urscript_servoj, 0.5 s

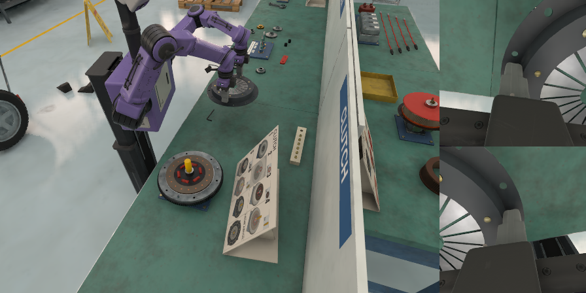R joints 153 -9 45 98 4 -70 85, 403 45 203, -2 -4 -100, -23 -97 4, 0. L joints 127 61 62 113 -38 -109 69, 457 268 202, 0 2 -100, -23 -97 -2, 0. Torso joints 760. Base. Camera 508 -941 927, -10 68 -73, 99 11 -2
servoj([2.6763, -0.1557, 0.7816, 1.7172, 0.0632, -1.2168, 1.4844]) # right
rq_move(255) # right
servoj([2.2213, 1.0682, 1.0822, 1.9764, -0.6675, -1.8993, 1.2110]) # left
rq_move(255) # left
set_torso([0.760])
set_base([0.000, 0.000, 0.0000])

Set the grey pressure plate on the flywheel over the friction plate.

servoj([2.6934, -0.1318, 0.7948, 1.7312, 0.0617, -1.1823, 1.4761]) # right
servoj([2.2334, 1.0678, 1.0972, 1.9864, -0.6333, -1.8871, 1.2153]) # left
set_torso([0.761])
set_base([-0.002, 0.000, -0.2005])
